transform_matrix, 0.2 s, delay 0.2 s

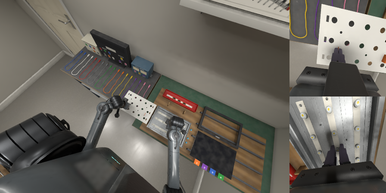R 375 -89 46, 0 1 -100, -100 -10 0, 15. L 305 281 105, 24 3 -97, 10 -100 0, 1. Base. Camera 206 32 869, 30 21 -93, 58 -82 0
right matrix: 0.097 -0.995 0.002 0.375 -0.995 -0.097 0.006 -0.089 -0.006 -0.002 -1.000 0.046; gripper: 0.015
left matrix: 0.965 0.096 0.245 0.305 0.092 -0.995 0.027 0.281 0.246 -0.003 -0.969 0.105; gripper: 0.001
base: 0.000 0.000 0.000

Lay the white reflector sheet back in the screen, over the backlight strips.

right matrix: 0.097 -0.995 0.001 0.375 -0.995 -0.097 0.006 -0.089 -0.006 -0.002 -1.000 0.046; gripper: 0.025
left matrix: 0.965 0.097 0.245 0.305 0.094 -0.995 0.025 0.281 0.247 -0.001 -0.969 0.106; gripper: 0.000
